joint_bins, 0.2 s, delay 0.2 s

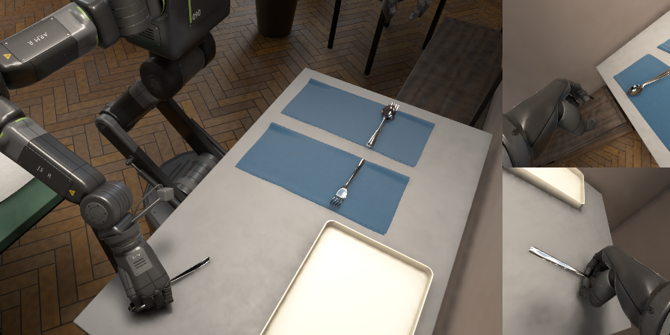R joints 99 104 -125 102 52 -32 48, 332 -595 5, 0 1 -100, 90 -44 0, 0, tips 17 35 107, 19 53 109, 6 44 74, -10 40 66, -22 39 60. L joints 60 47 -28 104 53 -97 27, 528 299 245, 0 0 -100, -100 6 0, 39, tips 15 -20 124, 21 -74 125, 4 -75 125, -12 -75 122, -27 -77 109. Torso joints 281. Base. Camera 640 -800 767, -30 58 -75, 88 48 1

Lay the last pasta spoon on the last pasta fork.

127 132 137 132 135 121 120 0 128 130 127 128 126 127 128 128 126 128 128 127 128 128 127 128 128 128 128 128 128 128 105 128 128 128 128 128 128 128 128 128 128 128 128 128 128 128 128 128 128 128
